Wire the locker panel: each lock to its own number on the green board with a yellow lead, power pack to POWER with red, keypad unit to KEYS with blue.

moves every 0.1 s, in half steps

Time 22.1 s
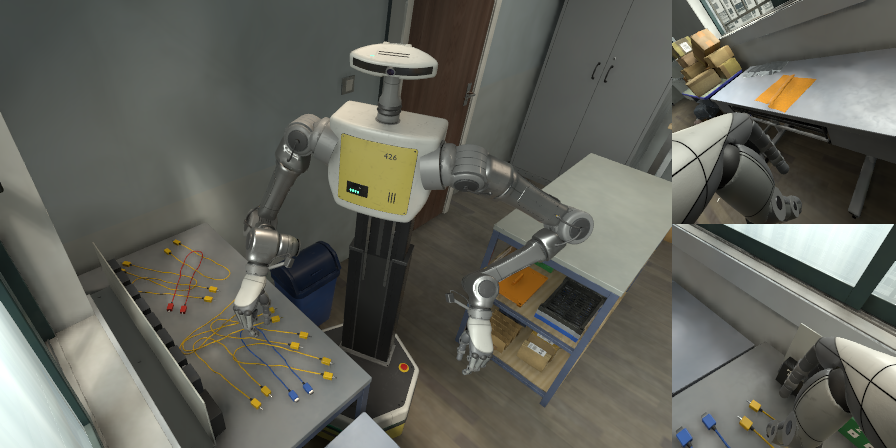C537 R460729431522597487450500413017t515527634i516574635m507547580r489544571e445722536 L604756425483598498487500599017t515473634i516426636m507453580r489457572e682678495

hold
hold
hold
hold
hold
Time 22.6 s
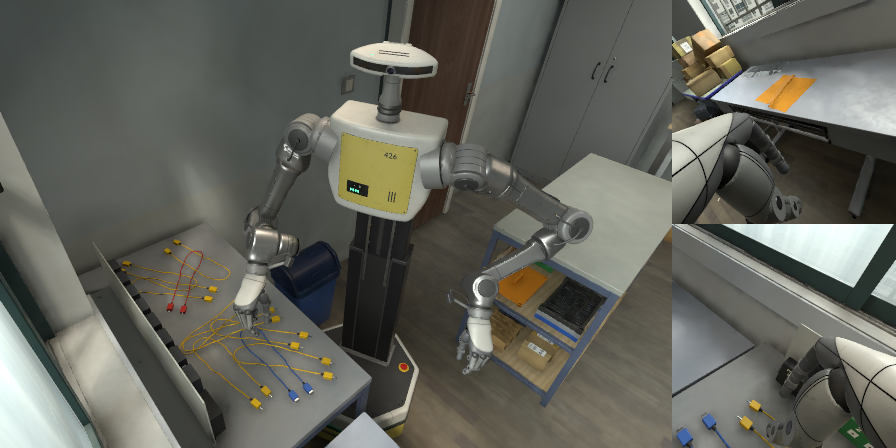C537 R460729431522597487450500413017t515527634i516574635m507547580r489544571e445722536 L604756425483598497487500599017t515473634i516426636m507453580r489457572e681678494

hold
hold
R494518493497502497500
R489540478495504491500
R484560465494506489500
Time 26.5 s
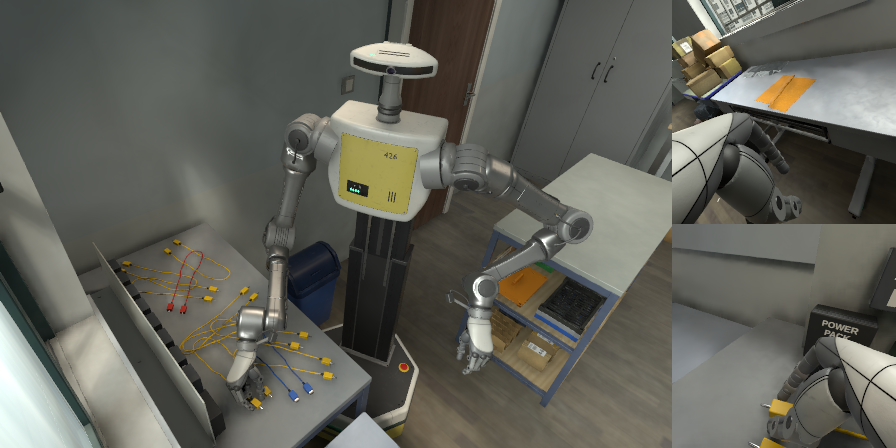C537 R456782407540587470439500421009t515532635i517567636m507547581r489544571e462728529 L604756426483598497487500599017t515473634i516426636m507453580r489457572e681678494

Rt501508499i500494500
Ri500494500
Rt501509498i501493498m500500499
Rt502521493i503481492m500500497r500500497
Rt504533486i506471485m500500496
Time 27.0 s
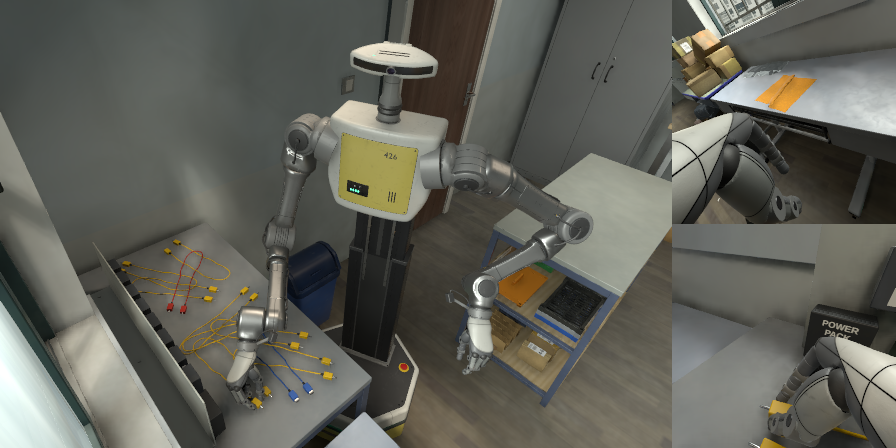C537 R456782407540587470439500421004t516534635i517563636m507547579r489544569e462728529 L604756425483598497487500599017t515473634i516426636m507453580r489457572e681678494

Rt504535484i506469484r500500497
Rt504536484i506468484m500500497r500500497
Rt504535485m500500497r500500497
Rt504535485m500500497r500500497
R499500502t504535485m500500497r500501497
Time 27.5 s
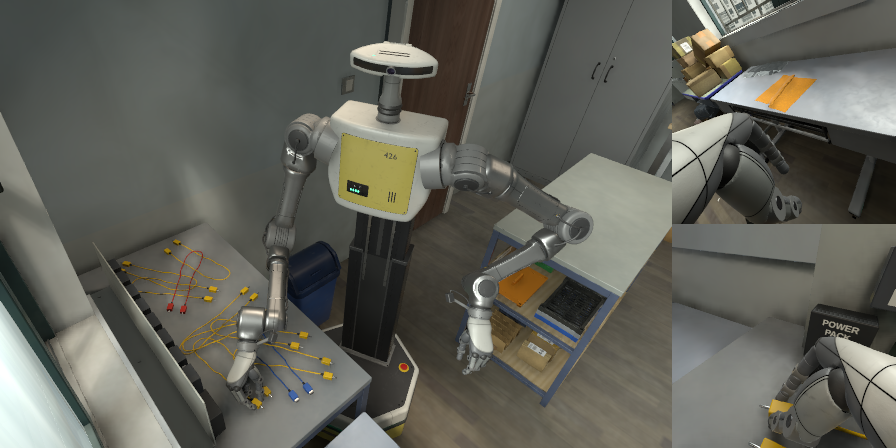C537 R456782407540587470439500421004t516535634i518563636m507547574r489544565e463728529 L604756425483598497487500599017t515473634i516426636m507453580r489457572e681678494

R499484504t504535485m500500497r500501497
R499464504t504535485m500500497r500501497
R495440507498504499500t504531487i505470486m500500497
R491428512498508499500t502523492i503478491m500500497r500501498
R480444522500520500500t502518494i502483493m500500497
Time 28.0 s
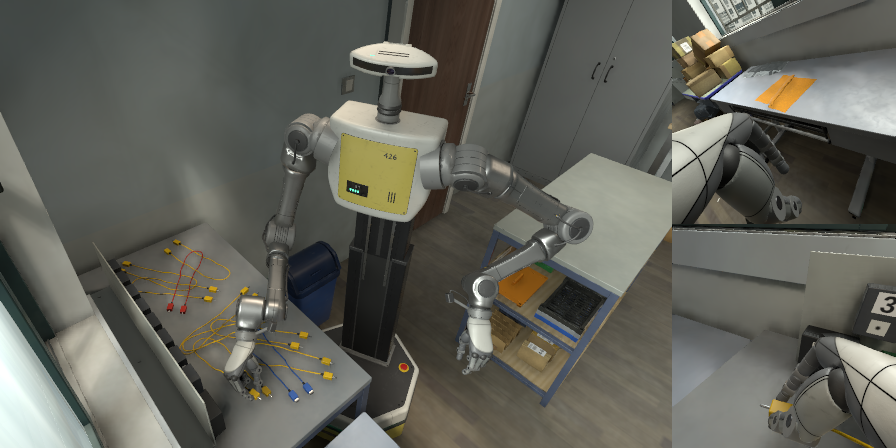C537 R455770408538586467436500423004t516535634i517563636m507548569r489545561e462728531 L604756425483598497487500599017t515473634i516426636m507453580r489457572e681678494

R467468534500532500500t503522493i504479492m500501498r500501499e526506526
R463486539500538500500t503525491i505476490e515504532
R460494542500538500500t503529489i505473488r500501500e503500531
R460496540500538500500t504532487i506470485e500500528
R460496540500540500500t504535485i507467483e510500523
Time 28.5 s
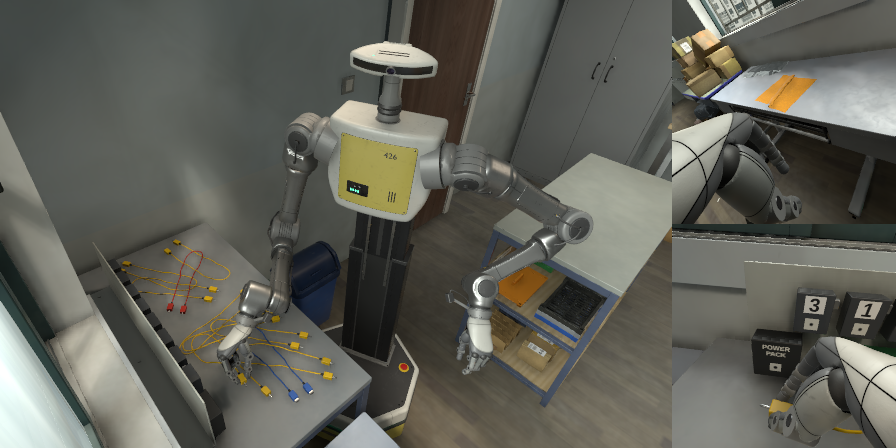C537 R444766417526586457414500449004t516535634i517563636m507548568r489547560e466729539 L604756425483598497487500599017t515473634i516426636m507453580r489457572e681678494

R460496540499540502500t504534485e510500519
R462496541499540502500t504534485e511502515
R463496539500538500500t504534485e502500512
R463496539500538500500t504534485e503500508
R461496538500540500500t504534485e495498507
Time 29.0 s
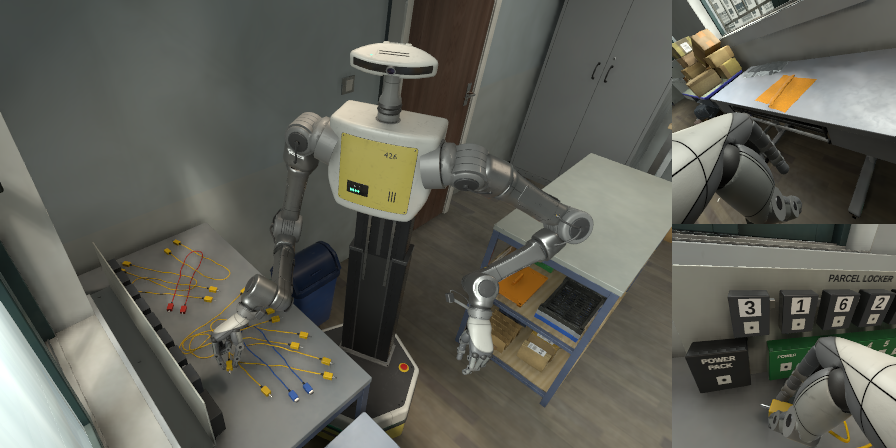C537 R434766427508586450401500483004t516536634i517563636m507549568r489547560e467729543 L604756425483598497487500599017t515473634i516426636m507453580r489457572e681678494

R461496538500540500500t504534485e499500502
R461494538502538501500t504534485e503502497
R463496539502538501500t504534485e495500496
R464494537500540500500t504534485e499500491
R462494536500540500500t504534485e508502486
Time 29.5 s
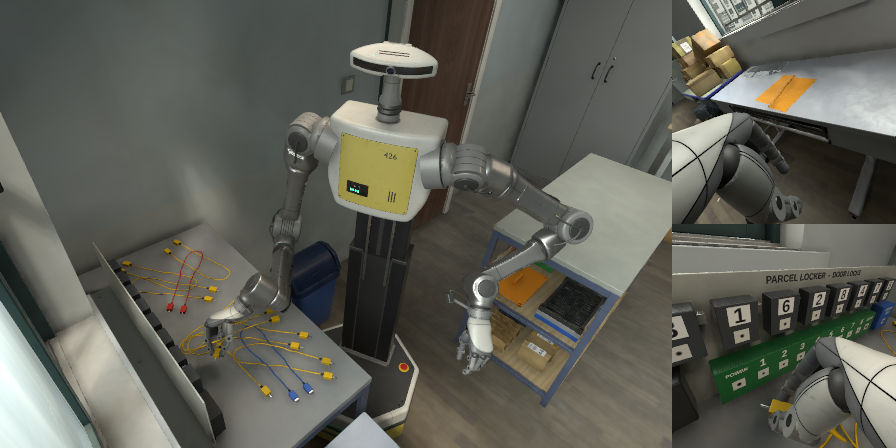C537 R423764436491586450402500518004t516536634i517563636m507549568r489547560e467729543 L604756425483598497487500599017t515473634i516426636m507453580r489457572e681678494

R462496536500540500500t504534485e497500486
R461496538502538501500t504534485e491498486
R461496538502538501500t504534485e490498483
R462496536501540498500t504534485e481498482
R460494536500540500500t504534485e485498479
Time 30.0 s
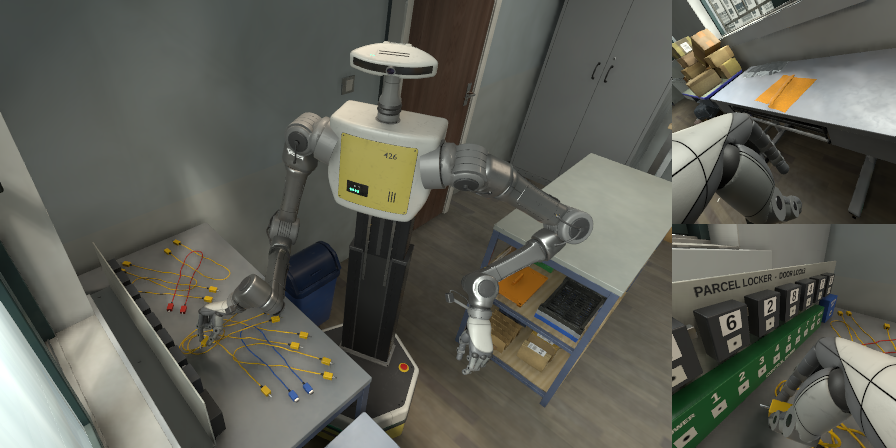C537 R412763446474586457414500552004t516536634i517563636m507549568r489547560e465729540 L604756425483598497487500599017t515473634i516426636m507453580r489457572e681678494

R460494536502540501500t504534485e500500474
R460498536502540501500t504534485e507502471
R460502531500536500500t504534485
R456528513500528500500t504534485
R454550490500518500500t503527490i505474488
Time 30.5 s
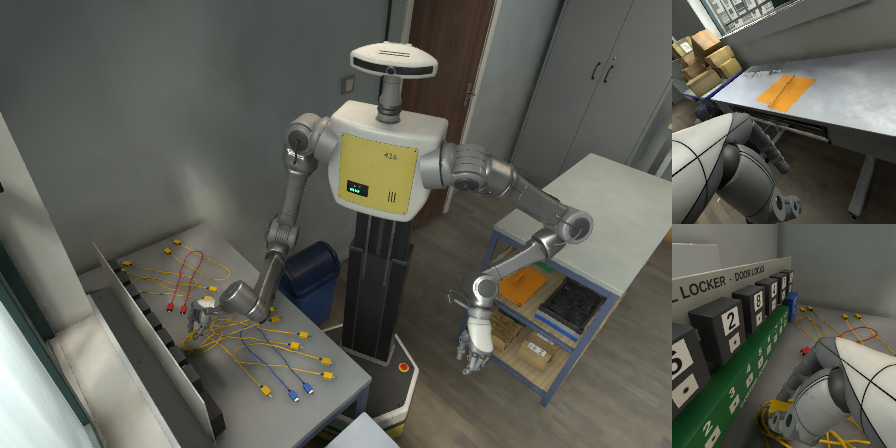C537 R402765453463586466433500574004t516536634i517563636m507549568r489547560e465729533 L604756425483598497487500599017t515473634i516426636m507453580r489457572e681678494

R458546477t502521493i504479492r500500499
R465528475t502525491i504476490
R480512486500500500500t503528489i505473487
Rt504531487i502469484r500500501
Rt504529488i501471485
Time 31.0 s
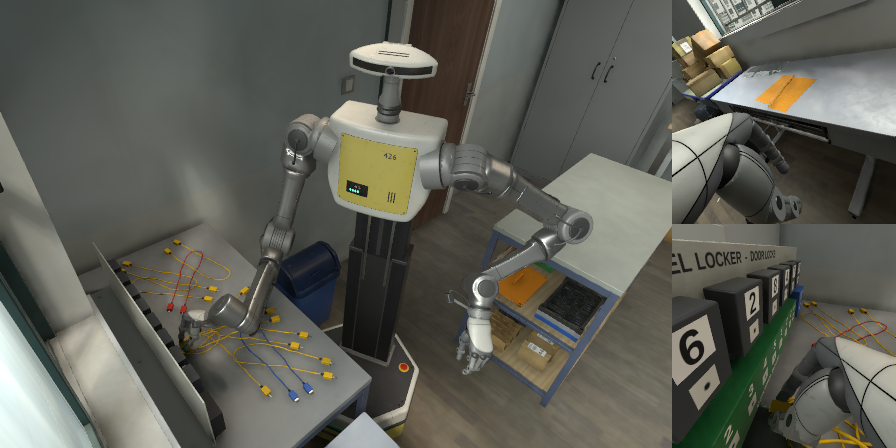C537 R395772448461586468435500576004t516536634i517563636m507549568r489547560e462728526 L604756425483598497487500599017t515473634i516426636m507453580r489457572e681678494

Rt503521493i504479492m500501499r499500500
Rt502516495i503484494r500500499
Rt502516495
Rt502516495m500499501
Rr500500501
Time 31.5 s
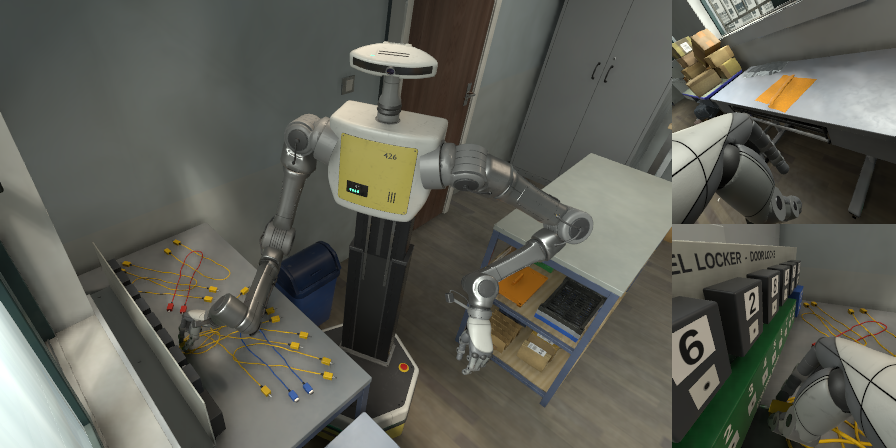C537 R395772448461586468435500576005t516535634i518564636m507549567r489547559e462728526 L604756425483598497487500599017t515473634i516426636m507453580r489457572e681678494

hold
hold
R498500499500502500500
R495500496500504500500
R494498493498504499500
R493498495498504499500
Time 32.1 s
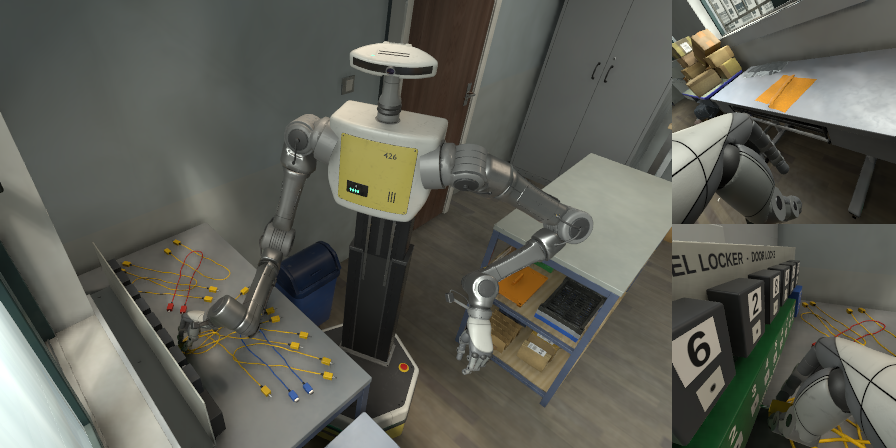C537 R395772447461586468437500577005t516535634i518564636m507548568r489547560e462728524 L604756425483598497487500599017t515473634i516426636m507453580r489457572e681678494

R493500497
R494500498
R494498498
R494498498
hold
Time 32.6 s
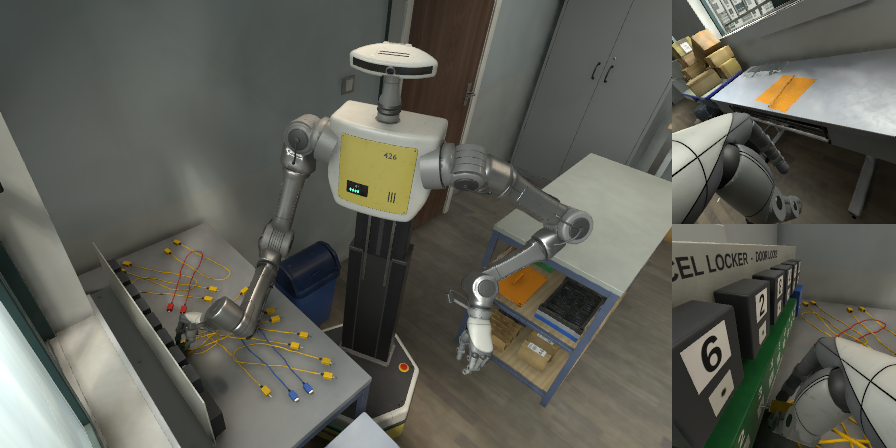C537 R393772446461586468438500578005t516535635i518563636m507548568r489547560e461727522 L604756425483598497487500599017t515473634i516426636m507453580r489457572e681678494

hold
R497500501t503519494i502482493
Rt503517495i502483494
hold
Rt503520493i503480492
R497500501t504525491i505476490
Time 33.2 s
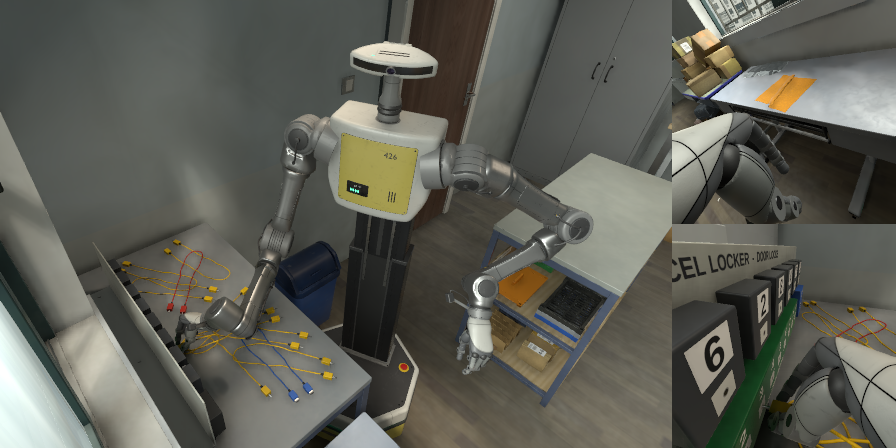C537 R393772445461586468438500578005t516535635i517563636m507548568r489547560e461727522 L604756425483598497487500599017t515473634i516426636m507453580r489457572e681678494

R494500498t504529489i505472487
R490502494t505532487i506469485e487494490
R485502490t505535484i507466482
R483502489t506536483i507465481
R483502489t505536484
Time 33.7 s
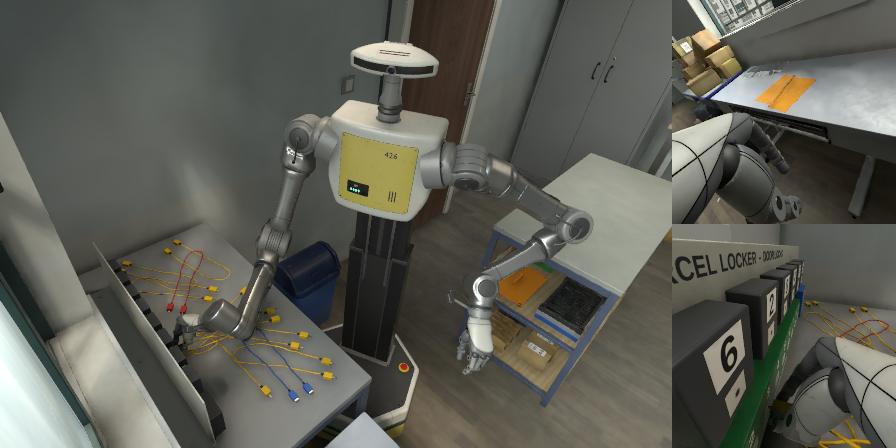C537 R392772444461586469438500578004t516536634i517563636m507548568r489547560e459726520 L604756426482598497487500599017t515473634i516426636m507453580r489457572e681678494

R481502488t505536484
R481502488t505536484
R488502493t504537483
R491502496t504537483
R496500500t504537483
Rt504537483
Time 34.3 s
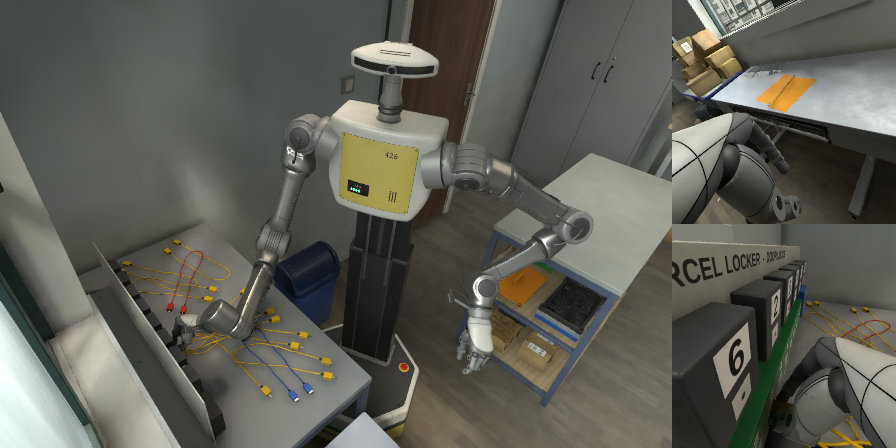C537 R391772444461586468438500578004t516536634i517563635m507548568r489547560e459726519 L604756426483598497487500599017t515473634i516426636m507453580r489457572e681678494

Rt504537483
Rt504537483
Rt504537483
Rt503528489i505473488
R497500501t501510497i502490497
R499500502t500499500i500501500
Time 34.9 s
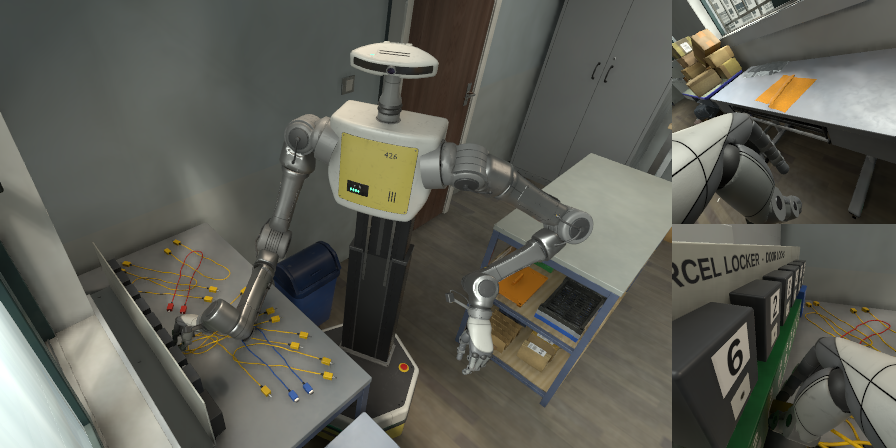C537 R391772444461586468438500578005t516535634i517564636m507548568r489547560e459726520 L604756425483598497487500599017t515473634i516426636m507453580r489457572e681678494

hold
R500498504
R506478513t500499500i500500499
R509460527500496500500t500498500i500502500
R493464549500482500500t499495499i499507499m500499503r500499503
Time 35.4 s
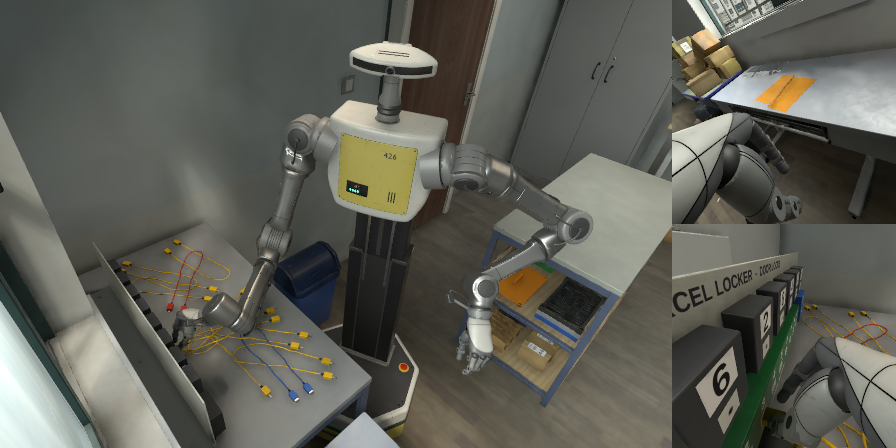C537 R392767447461586467436500577009t515532635i517567635m507548568r489547560e460727523 L604756425483598497487500599017t515473634i516426636m507453580r489457572e681678494

R474482569500470500500t499493499i499509500m500497505r500499505e473502605
R464492578500462500500t499496500m500499507r500499506e464492623
R461496577500460500500m500500504r500499506e465482624
R461496575500462500500m500500503r500499505e467474620
R463496576500462500500m500500502r500498504e465466620
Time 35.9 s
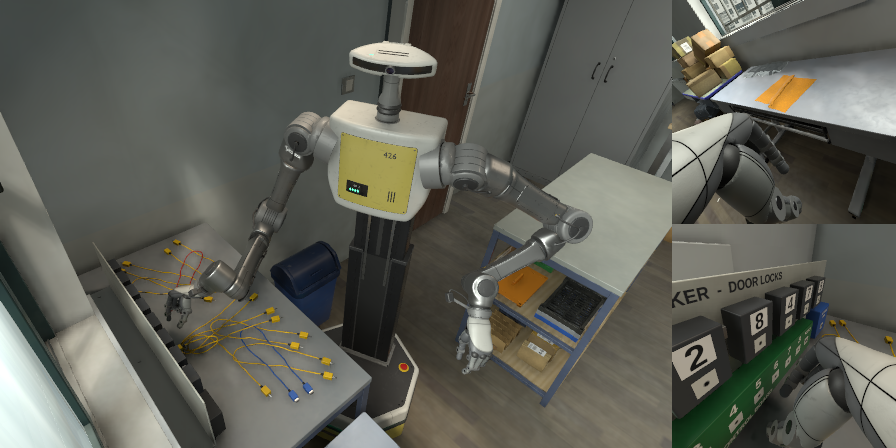C537 R383765465474587457414500551017t515527634i516575635m507546575r489545570e452724552 L604756426483598497487500599017t515473634i516426636m507453580r489457572e681678494

R463496576500462500500m500500502e463456619
R463496576498462499500m500500502e464446613
R461496577498462499500m500500502e461436607
R461496577500462500500m500500502e462428601
R461494575500462500500m500500502e461422592
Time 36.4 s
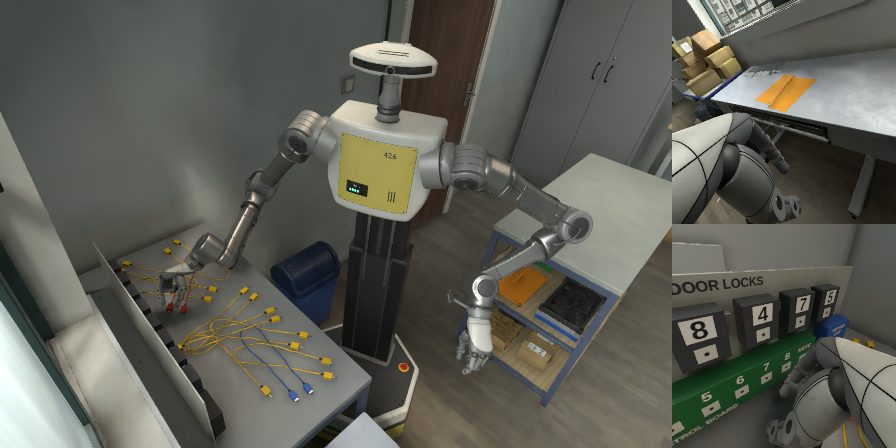C537 R374765484491587451402500519017t515527634i516575635m507546578r489543571e442709581 L604756426483598497487500599017t515473634i516426636m507453580r489457572e681678494

R462496573500462500500m500501502e463420582
R465508570500464500500e468428565
R468522565500468500500e476444544
R479536541500480500500e492480514
R491544516e507514492
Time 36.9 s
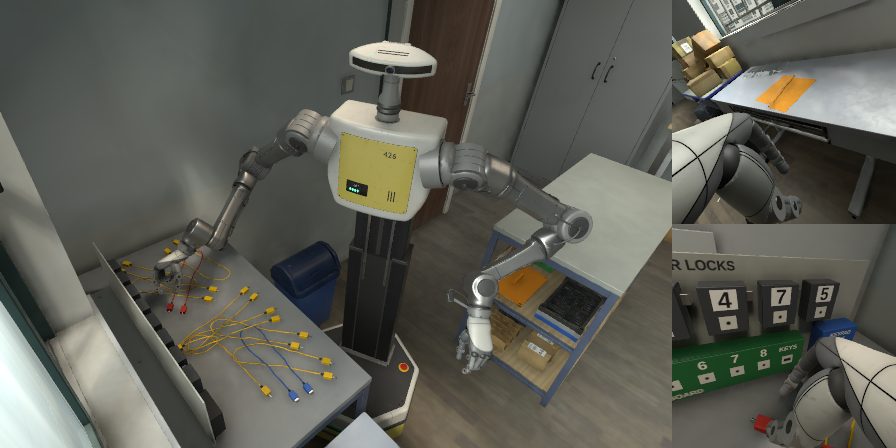C537 R367770499504587451400500493018t515527634i516575635m507547580r489543571e435694595 L604756426483598497487500599017t515473634i516426636m507453580r489457572e681678494

R500532500e512520487
hold
hold
hold
R501520487t500502500i500499500
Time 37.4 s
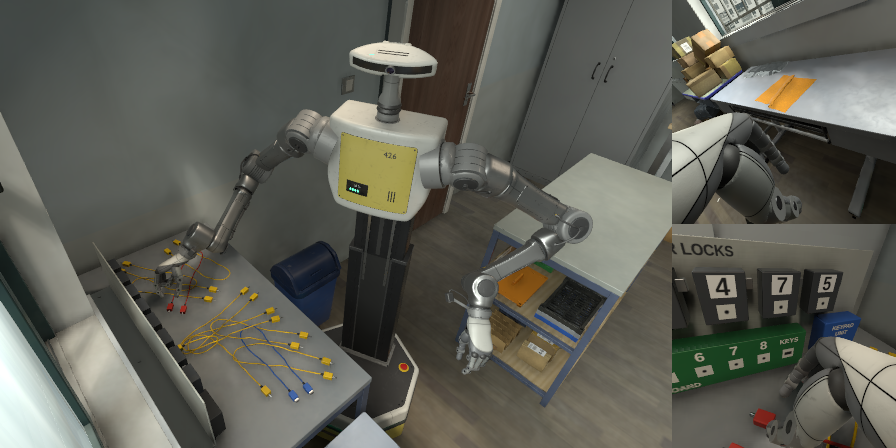C537 R367773499503587450400500493017t515527634i516575635m507547580r489543571e436697593 L604756426483598497487500599017t515473634i516426636m507453580r489457572e681678494

R502540473t500504499i500497499
R506544470t501513497i501488497m500500498r500501498
R504536480500502500500t500501500i500501500m499500501r500501500
R502522490t500507498i501494499m500500499r500500499
Rt499494501i499504501m500500501r500499501
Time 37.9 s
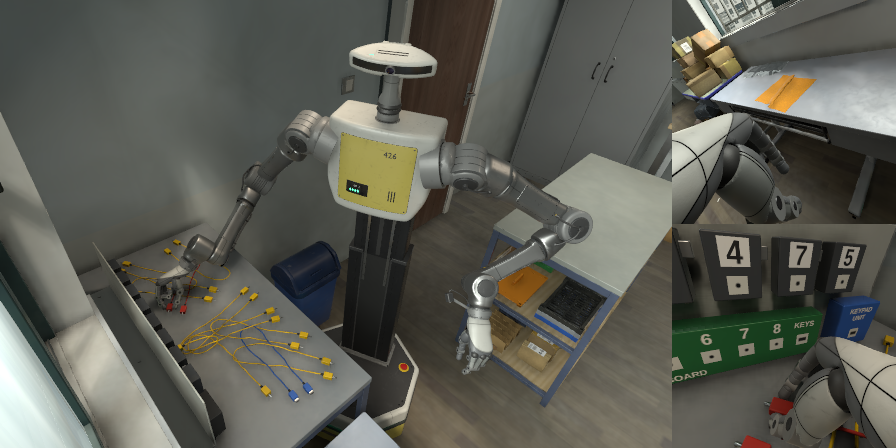C537 R368782493503587450400500494006t516535633i517568634m507547579r489544570e439705585 L604756425483598497487500599017t515473634i516426636m507453580r489457572e681678494

Rt499494501i499503501
Rt498492502r500500501
Rt499496502i500501501
Rt500502501i500497500
Rt500503501i500495500
Rt500504500i500495500
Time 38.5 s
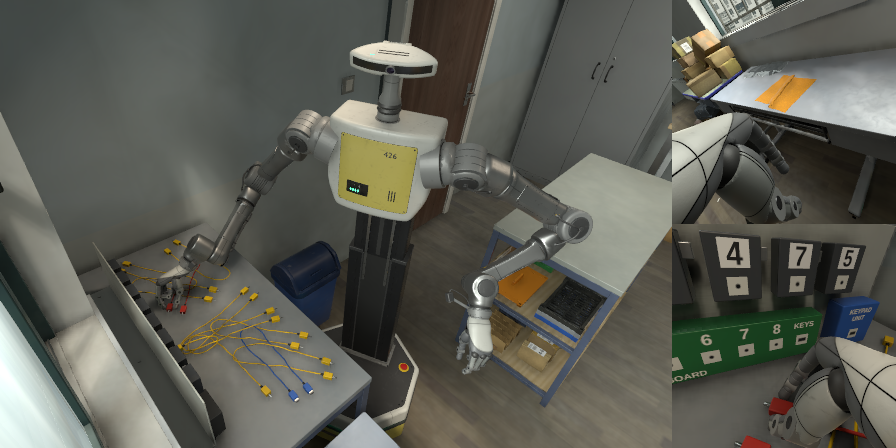C537 R368782493503587450400500494008t516534634i516569635m507547580r489543571e439705585 L604756426483598497487500599017t515473634i516426636m507453580r489457572e681678494

Rt501505500i501495500
Rt501505500i501495500
Rt500502499i500498499
Rt502514495i502487495m500500499r500500498
R500504500499500502500t503526490i504476490m500500497r500500497
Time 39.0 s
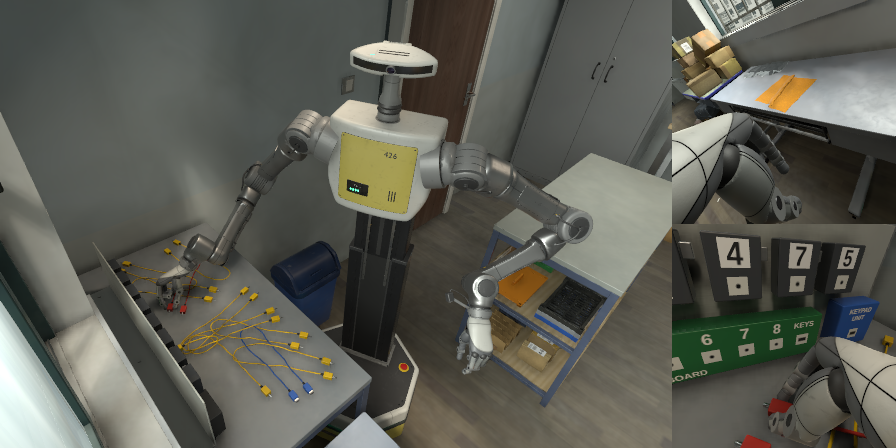C537 R368782493504587450400501494005t516535634i517565635m507547580r489543571e439705585 L604756426483598497487500599017t515473634i516426636m507453580r489457572e681678494

Rt504534485i506470486m500500496r500500497
R499502502t504533486r500500497
Rt504533485m500500497r500500497
Rt504532486m500500497r500500497
Rt504532486m500500497r500501497
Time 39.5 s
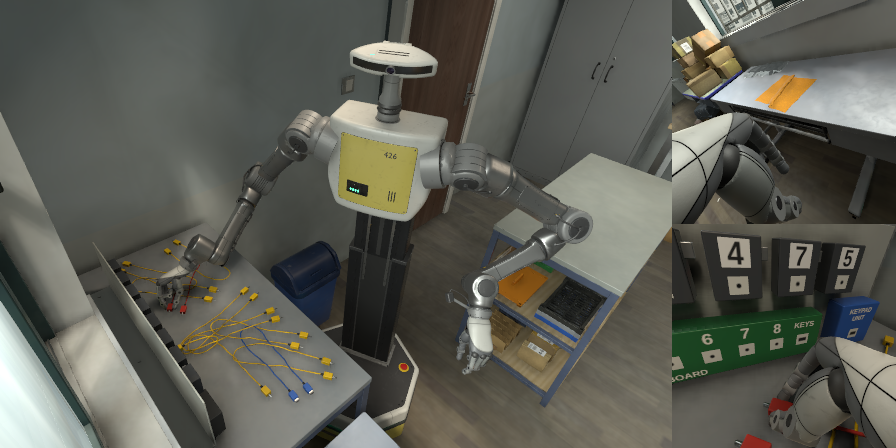C537 R368782493503587450400500494003t516537634i517564635m507547574r489544566e440705585 L604756426483598497487500599017t515473634i516426636m507453580r489457572e681678494

R497498501t504532486i506470486m500500497r500501497
R499484502t504532486m500500497r500501497
R499462502t503529488i505473488m500500497r500501497
R501436507497502497500t502521492i504480492m500500497e471454536
R503416514495506491500t501514495i502487495m500500497r500501498
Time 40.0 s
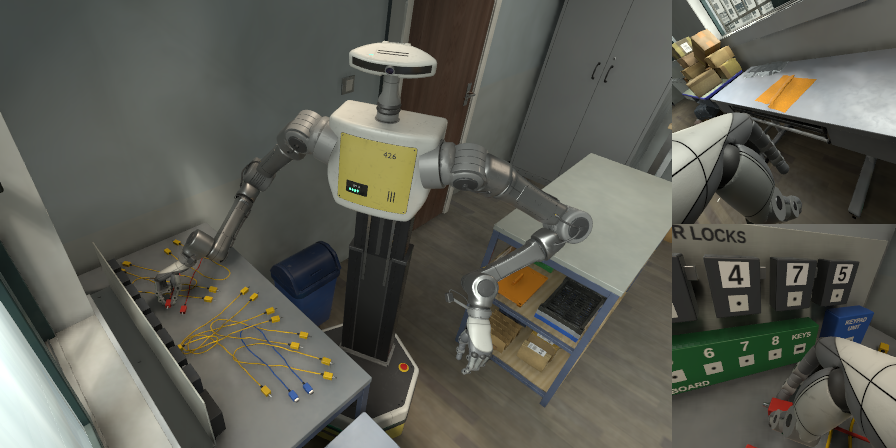C537 R368775494503586450400501495003t516537634i518565635m507547570r489545561e437700589 L604756425483598497487500599017t515473634i516426636m507453580r489457572e681678494

R504404523493510486500t501516495i501485495m500501498r500502499
R505398530491514484500t502520493i502481493
R506394535488516482500t503523491i504478491e479414558
R507394537486516481500t503526489i505475489e484412556
R507394537486518481500t503529488i505472487e490412552
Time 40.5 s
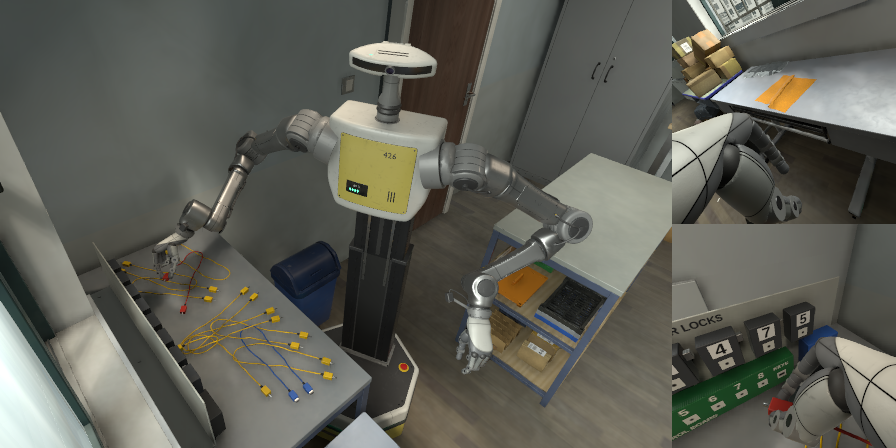C537 R369748501508580441401515506003t516537634i517565635m507548568r489547560e431680604 L604756426483598497487500599017t515473634i516426636m507453580r489457572e681678494

R507394537486518481500t504531486i506469485e496412548
R507394535486518481500t503531486e501412546
R507394535485518483500t504531486e508414544
R507394535485520483500t504531486e515416543
R507394537485520483500t503531486e527436539
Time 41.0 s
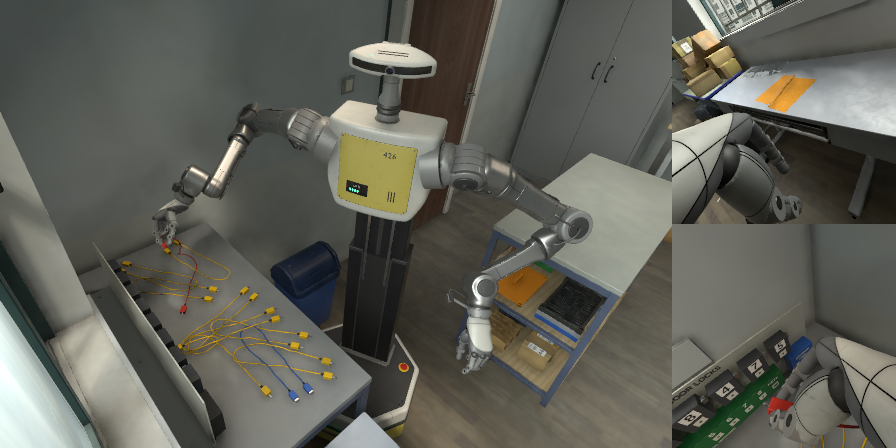C537 R371721510509571430407532520003t516538634i517565635m507548568r489547560e432657616 L604756426483598497487500599017t515473634i516426636m507453580r489457572e681678494

R506396535484520485500t503531486e545474538
R506398535484520485500t503531486e553508530
R506400535484520487500t504531486e556532522
R506402533486520488500t504531486e550542516
R507406531486520488500t504531486e540556503
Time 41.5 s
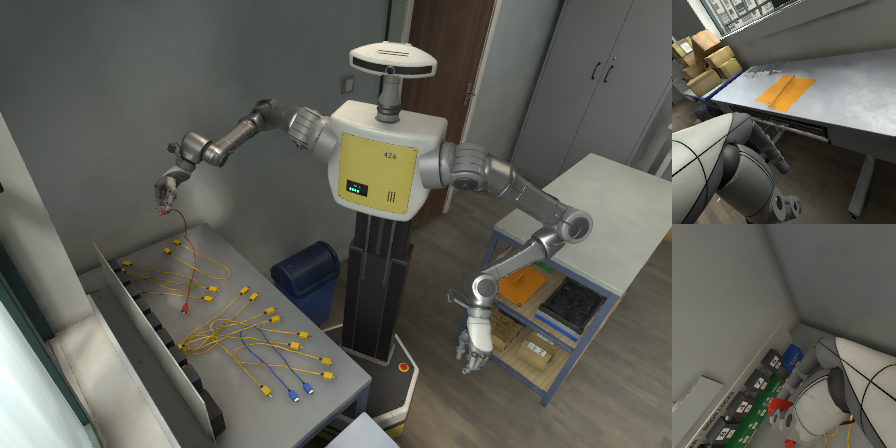C537 R372694519504559420417547531003t516538634i517565635m507548568r489547560e445658623 L604756426483598497487500599017t515473634i516426636m507453580r489457572e681678494

R506408528486518488500t504531486e526564489
R504412527485516490500t504531486e515570478
R505416526487516490500t504531486e504548480
R505420526487516490500t504531486e497512492
R503420525488516491500t504531486e490502494
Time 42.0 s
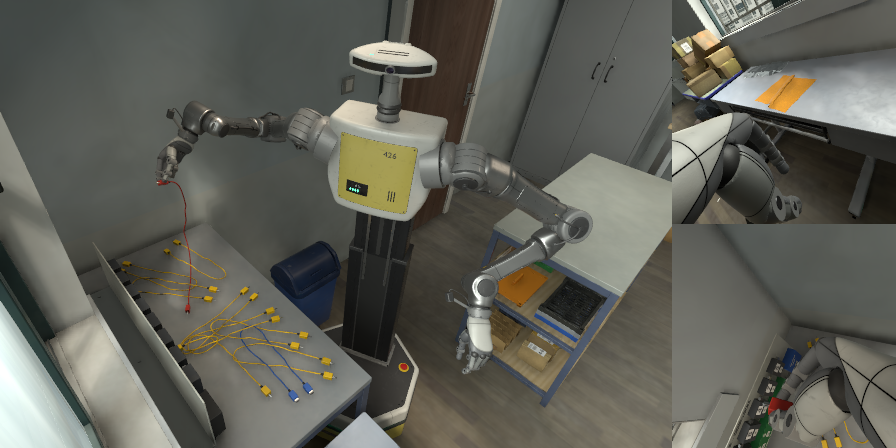C537 R374671526496549413427558536003t516538634i517565635m507548568r489547560e448670621 L604756426483598497487500599017t515473634i516426636m507453580r489457572e681678494

R505420526488516491500t504531486e485508490
R504422523488516491500t504531486e483494495
R504424521488516493500t504531486
R504426521488516493500t504531486
R504426521488516493500t504531486e476494490
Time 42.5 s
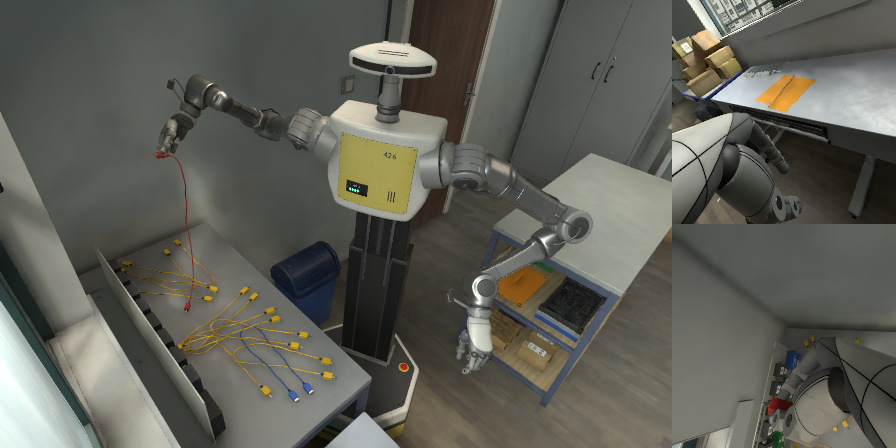C537 R375650532486541410438567540003t516538634i517565635m507548568r489547560e445667621 L604756426483598497487500599017t515473634i516426636m507453580r489457572e681678494

R504426521488514493500t504531486e468500483
R504426521488514493500t504531486e473484491
R505426519488516493500t504531486e480466501
R507426520488516493500t504531486
R507424520490516494500t504531486
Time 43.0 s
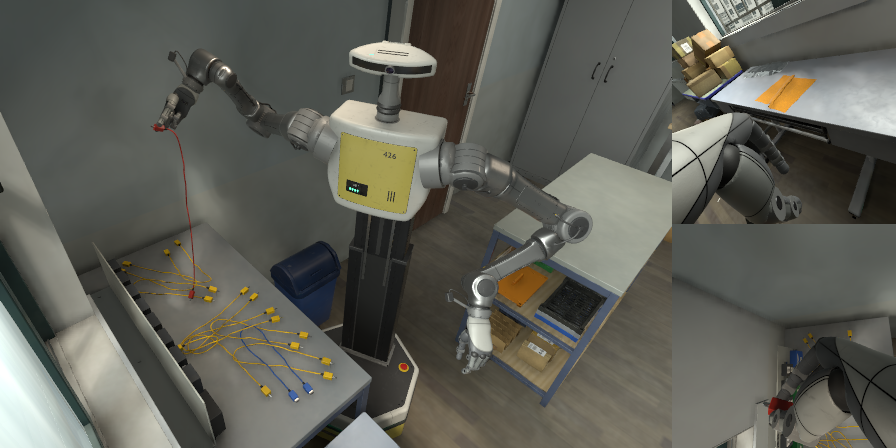C537 R376631537475532409448575540003t516538634i517565635m507548568r489547560e439661619 L604756426483598497487500599017t515473634i516426636m507453580r489457572e681678494

R506424522490516494500t504531486
R507426520487516495500t504531486
R505426519487516495500t504531486
R505426519489516496500t504531486
R508426518490516494500t504531486
